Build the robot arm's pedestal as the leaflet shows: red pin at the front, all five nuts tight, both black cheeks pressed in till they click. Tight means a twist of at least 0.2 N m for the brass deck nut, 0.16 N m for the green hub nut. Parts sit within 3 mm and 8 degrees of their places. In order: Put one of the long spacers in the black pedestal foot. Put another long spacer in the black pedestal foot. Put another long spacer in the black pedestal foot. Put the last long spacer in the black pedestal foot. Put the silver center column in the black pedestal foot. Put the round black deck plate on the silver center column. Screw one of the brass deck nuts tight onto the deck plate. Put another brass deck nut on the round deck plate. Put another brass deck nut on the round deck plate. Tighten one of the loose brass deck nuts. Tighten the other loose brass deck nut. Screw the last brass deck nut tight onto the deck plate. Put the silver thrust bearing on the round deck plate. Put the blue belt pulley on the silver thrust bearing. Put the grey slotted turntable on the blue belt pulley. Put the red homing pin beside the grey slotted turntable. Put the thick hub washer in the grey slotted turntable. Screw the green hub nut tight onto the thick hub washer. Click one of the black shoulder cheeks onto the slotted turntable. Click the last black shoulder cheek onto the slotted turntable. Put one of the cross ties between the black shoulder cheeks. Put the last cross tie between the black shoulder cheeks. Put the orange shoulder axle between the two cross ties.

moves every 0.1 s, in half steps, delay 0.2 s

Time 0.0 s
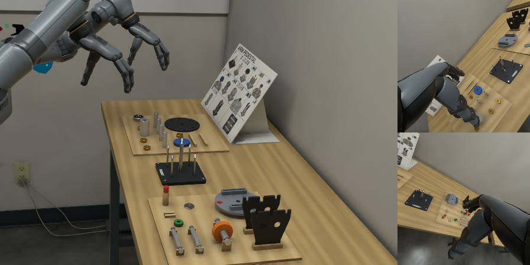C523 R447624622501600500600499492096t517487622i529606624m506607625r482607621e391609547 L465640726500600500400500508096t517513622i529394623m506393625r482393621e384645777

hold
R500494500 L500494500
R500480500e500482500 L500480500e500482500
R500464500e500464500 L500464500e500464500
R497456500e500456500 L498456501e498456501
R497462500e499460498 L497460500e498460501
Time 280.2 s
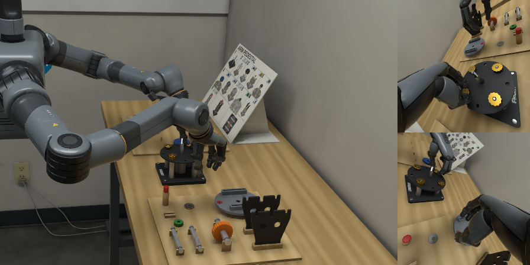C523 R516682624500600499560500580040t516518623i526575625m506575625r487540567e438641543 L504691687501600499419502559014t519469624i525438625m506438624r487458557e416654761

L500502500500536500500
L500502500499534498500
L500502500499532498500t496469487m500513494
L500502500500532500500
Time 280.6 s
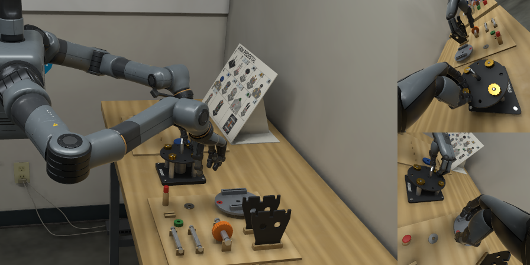C523 R516682624500600499560500580040t516518623i526575625m506575625r487540567e438641543 L504691687501600498440502580013t522468624i525438625m506439624r486457557e418651761

L500502500500524500500
L503502500500516500500
L503502500500512500500t493470487
L500500500500498500500
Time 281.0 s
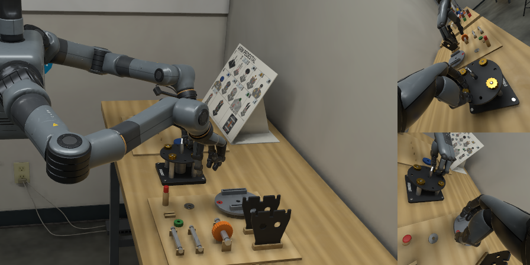C523 R516682624500600499560500580040t516518623i526575625m506575625r487540567e438641543 L504691687502600498454502589013t522468624i525439625m506439625r486457557e420650760

hold
hold
hold
Lt493470487i499515494m500515493
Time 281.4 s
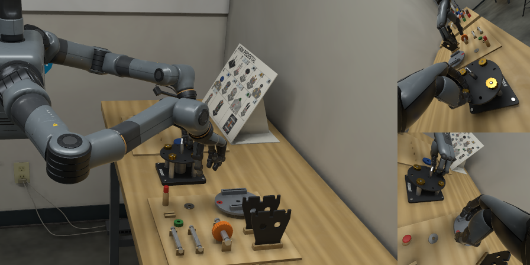C523 R516682624500600499560500580040t516518623i526575625m506575625r487540567e438641543 L504691687502600498452503588013t521468624i525439625m506438625r486457557e419650760

Lt496476491i499512496m500512495
Lt497491497i500505498m500505498
L503498500t500501500i500499500m500499500
Lt500501500i500499500
L501496502t500501500i500498500m500498500
L501482502t499501500i500498500m500498500
L500466503t498504500i500495500m500495500r500500501
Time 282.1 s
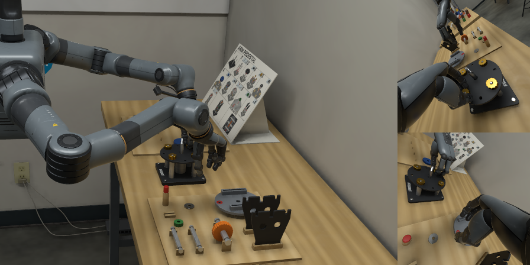C523 R516682624500600499560500580040t516518623i526575625m506575625r487540567e438641543 L504691687501600498453502588017t522470624i525438625m506436625r486457557e420650760

L495460509t497510500i501490500m500490500r500501505
L488464520500498500500t497514500i501486500m500486500r500503506
L480482539500494500500t497515500i501485500m500486500r500502507
L471500557500492500500r500501505
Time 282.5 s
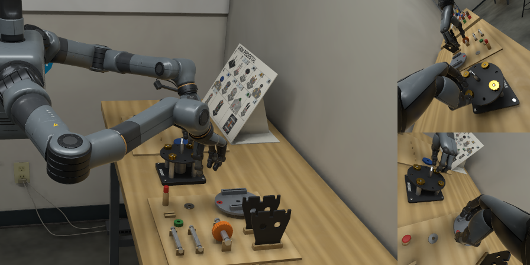C523 R516682624500600499560500580040t516518623i526575625m506575625r487540567e438641543 L503684689502600498453503588030t520476624i526430625m506429625r487458559e419647762

L460512574500490503500r500500504
L453514587500488503500
L449514593501488502500
L449514596501488502500e418472541
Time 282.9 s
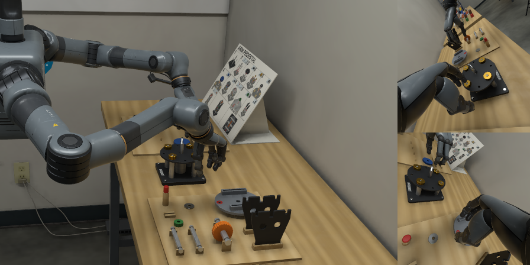C523 R516682624500600499560500580040t516518623i526575625m506575625r487540567e438641543 L497685702501600498447502585054t518489624i527418625m506418625r487460566e406646771

L447516597501488502500e414466537
L449516596500488500500e417464528
L447516597500488503500e420462522
L447516597500488503500e427452515
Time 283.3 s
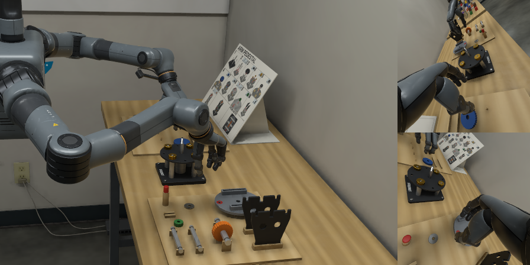C523 R516682624500600499560500580040t516518623i526575625m506575625r487540567e438641543 L486688723502600499439502579055t518489624i527418625m506418625r487460567e387639779

L449516598501486502500e431448510
L449516598501486502500
L447516597501488502500
L447516597501488502500
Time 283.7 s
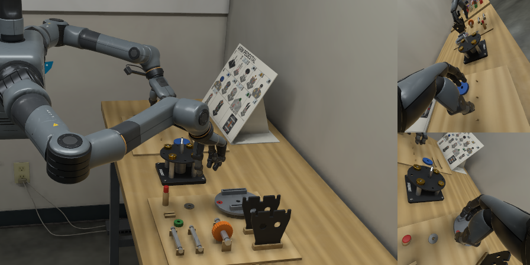C523 R516683624500600499560500580040t516518623i526575625m506575625r487540567e438641543 L475691744501600499432502573055t518489624i527418625m506418625r487460567e372629782

L447516597500488503500
L449516596500488503500
L454514589501488502500
L458512578501490502500
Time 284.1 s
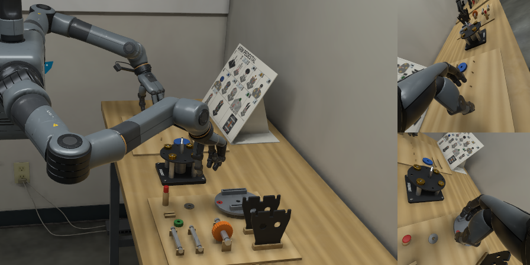C523 R516682624500600499560500580040t516518623i526575625m506575625r487540567e438641543 L464694766501600499425502566055t518489624i527418625m506418625r487460567e363618781

L467518561501492502500
L476524543501494502500
L485528525
L492528512
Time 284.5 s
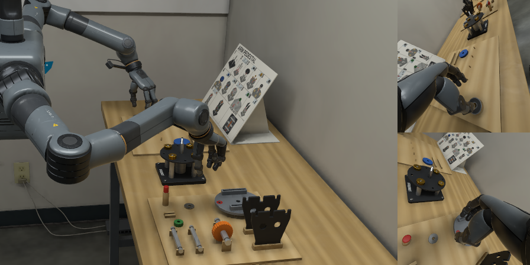C523 R516682624500600499560500580040t516518623i526575625m506575625r487540567e438641543 L457698781501600499421501561055t518489624i527418625m506418625r487460567e361614780

L498520504
L498506501500498500500
L500500500
hold
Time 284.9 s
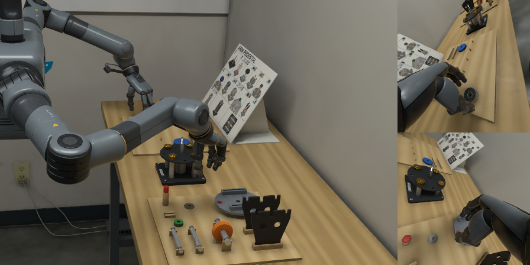C523 R516682624500600499560500580040t516518623i526575625m506575625r487540567e438641543 L455703784500600499420501560055t518489624i527418625m506418625r487460567e361616780

hold
hold
L500512497t499494500i500505500m500506500
L499522493e504506502
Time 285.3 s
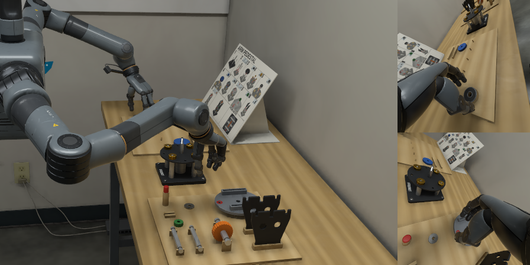C523 R516682624500600499560500580040t516518623i526575625m506575625r487540567e438641543 L455703784500600499420501560055t518489624i527418625m506418625r487460567e361617780

L498526494t499494500e504508502
L499522498t500496500i500505500m500506500e501512502
L499516498501498502500t500496500i500505500m500506500e498512501
Lt500501500i499505500m500506500
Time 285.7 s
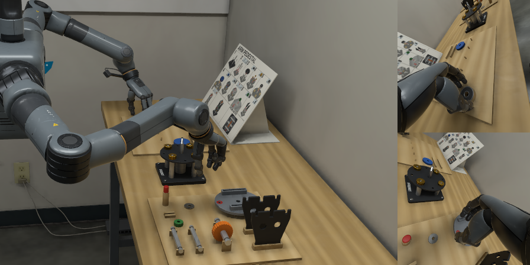C523 R516682624500600499560500580040t516518623i526575625m506575625r487540567e438641543 L455708783500600499420501560043t517483624i526423625m506424625r487460567e362619781

Li499505500m500506500
Li499505500m500501499
Li499506500
Li499506500
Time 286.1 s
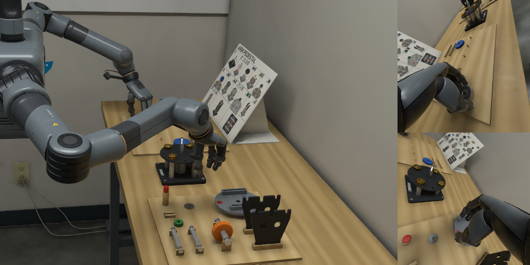C523 R516682624500600499560500580040t516518623i526575625m506575625r487540567e438641543 L455708783500600500419500559038t516484624i526430625m506430625r487460567e361620781

Lt501495499i500502499m500502499
Lt501489498i500503499m500505499r500500498
Lt501488498m500505499r500500497
Li500505499m500505499
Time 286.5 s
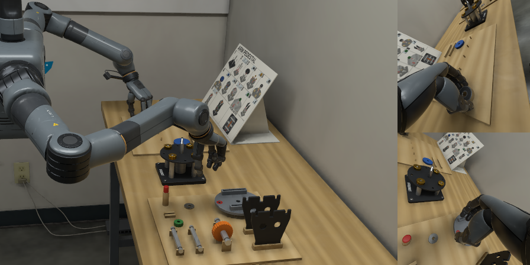C523 R516682624500600499560500580040t516518623i526575625m506575625r487540567e438641543 L455709783500600500419500559036t517483624i525431625m506430624r487460566e361620781

L500496500t501489499i500506499m500506499r500500497
L502484499r500500497
L505468496t500489498
L513448487500498500500t500488498r500500497
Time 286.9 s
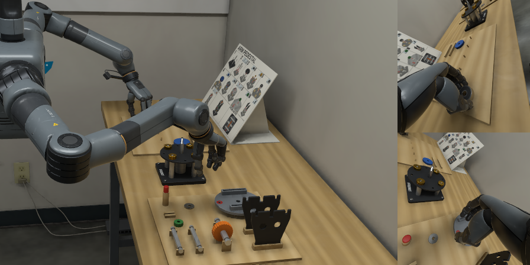C523 R516682624500600499560500580040t516518623i526575625m506575625r487540567e438641543 L455707783500600500419500559035t517482624i525432625m506431625r487460562e361619781

L522438477500494500500
L534448462500490500500t501486498i500507498m500507498r500500497
L544468449500488500500t502485497m500508497
L555478437499484498500t502484497i499508498r500499498
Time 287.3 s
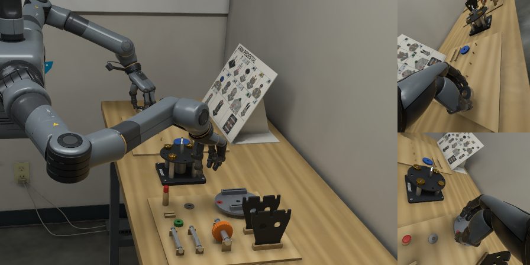C523 R516682624500600499560500580040t516518623i526575625m506575625r487540567e438641543 L459696778499600500417500556034t516482624i525432625m506431625r487460559e362612780

L563480428499480498500
L566480423502480499500t501484497
L566478416502480499500r500499499
L563478413500478497500
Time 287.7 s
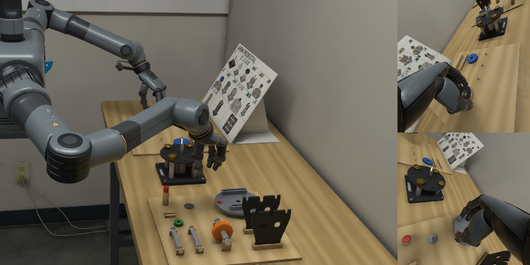C523 R516682624500600499560500580040t516518623i526575625m506575625r487540567e438641543 L472692763499600500410499544034t517482624i525432625m506431624r487459557e366620781

L559478414500478497500
L554478415500478497500
L550478413500478497500
L543478411499478498500
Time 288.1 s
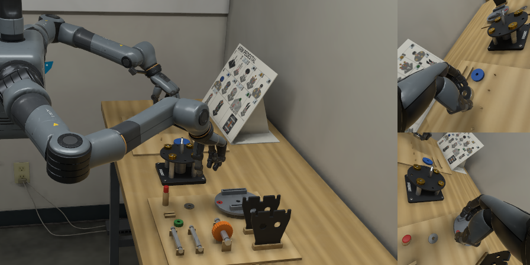C523 R516682624500600499560500580040t516518623i526575625m506575625r487540567e438641543 L484688744500600500404500529034t516482624i525432625m506431624r487458557e376633781

L539478412500478500500
L534478408500478500500
L530478406500480497500
L524478406500480497500
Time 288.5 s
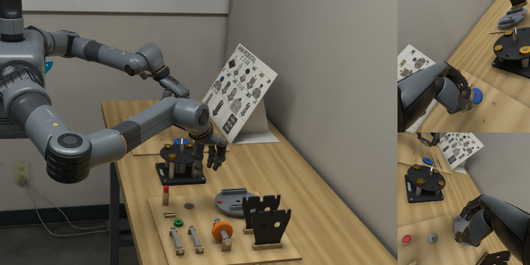C523 R516682624500600499560500580040t516518623i526575625m506575625r487540567e438641543 L493683725500600500401500513034t516482624i525432625m506431624r487458557e392645777

L520478407500480500500
L516478405500480500500
L513478402500478500500e582510449
L510480404500478500500
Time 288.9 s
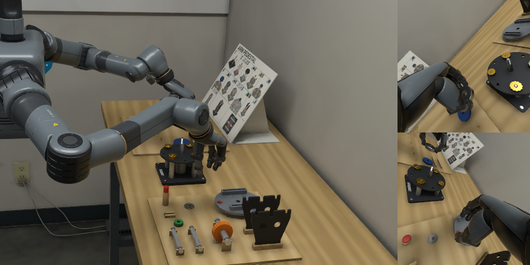C523 R516682624500600499560500580040t516518623i526575625m506575625r487540567e438641543 L497679705500600501400500498034t516482624i525432625m506431624r487458557e409651767

L507480410500482500500
L504482419500484500500
L501484432500486500500
L501492450500490500500
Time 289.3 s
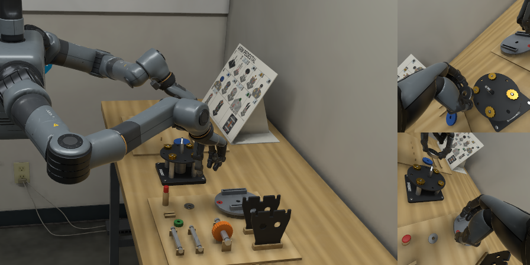C523 R516682624500600499560500580040t516518623i526575625m506575625r487540567e438641543 L498675685500600501401500483034t516482624i525432625m506431624r487458557e424652754

L501500466499494498500
L499508480499496498500
L498512491500498500500
L499510498
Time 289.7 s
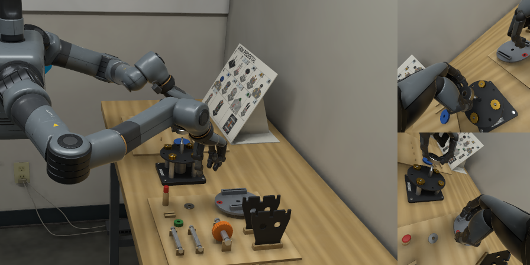C523 R516682624500600499560500580040t516518623i526575625m506575625r487540567e438641543 L498675677501600501403501477034t516482624i525432625m506431624r487458557e429653747

hold
hold
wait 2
L502502499503500500500
L502506499
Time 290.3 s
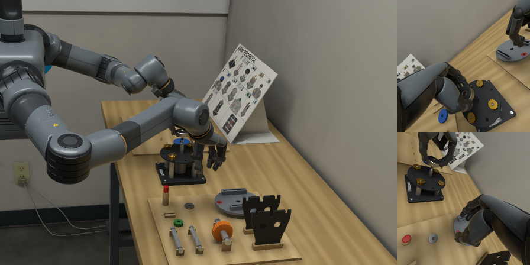C523 R516682624500600499560500580040t516518623i526575625m506575625r487540567e438641543 L498676677501600501403501477034t516482624i525432625m506431624r487458557e429654747

L502510499503500500500
L502512499503500500500
L500516500
L498522501
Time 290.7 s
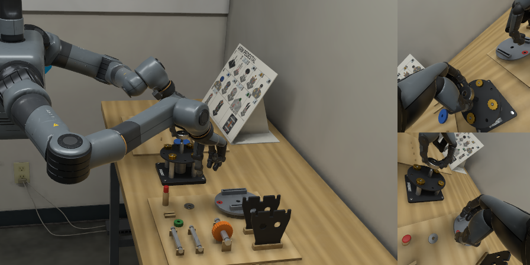C523 R516682624500600499560500580040t516518623i526575625m506575625r487540567e438641543 L499679676500600503403501477034t516482624i525432625m506431624r487458557e430654746

L498526501
L500526500m500509496r500499500
L500524500
L500526500e497502503
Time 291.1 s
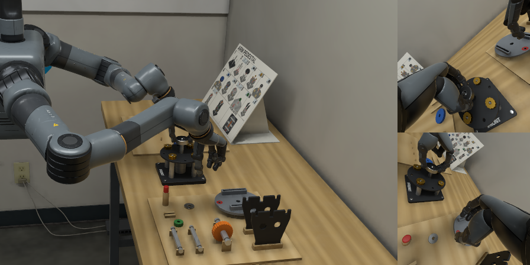C523 R516682624500600499560500580040t516518623i526575625m506575625r487540567e438641543 L499684677500600503403501477034t516482624i525432625m506431624r487458557e428656746

L500526500
L498522501
L498518501
L500512500
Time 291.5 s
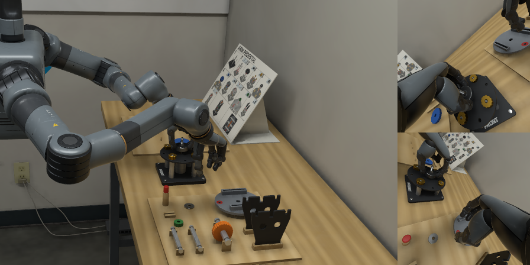C523 R516682624500600499560500580040t516518623i526575625m506575625r487540567e438641543 L499690676500600503403501477034t516482624i525432625m506431624r486457557e427657747

hold
hold
hold
Lt501492499i500503499m500504499
Lt499500500i500501500m500501500
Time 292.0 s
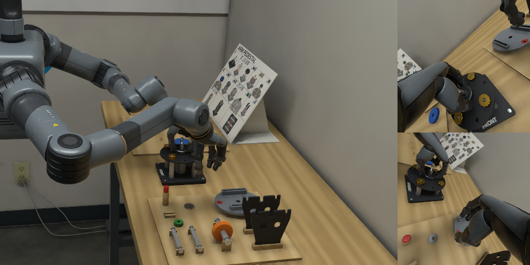C523 R516682624500600499560500580040t516518623i526575625m506575625r487540567e438641543 L499691676500600503403501477034t516482624i525432625m506431624r486457557e427658746

Lt500501500i500499500m500499500
L500494500t500501500i500498500m500498500
L498478501t500502500i500498500m500498500
L498462501t500502500i500497500m500497500
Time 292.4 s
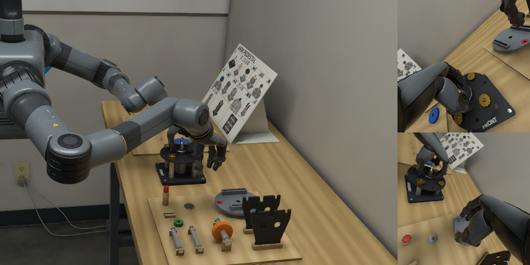C523 R516682624500600499560500580040t516518623i526575625m506575625r487540567e438641543 L499691676500600503403501477038t516484624i526431625m506430624r486457557e427658746

L499448506500502500500t500507500i501489500m500491500r500501504
L500446513500508500500t501511500i502484500m500485500r500501505
L499466524501514502500t501513500i502483500m500483500r500501505
L499494534500520500500t500508500r500501505
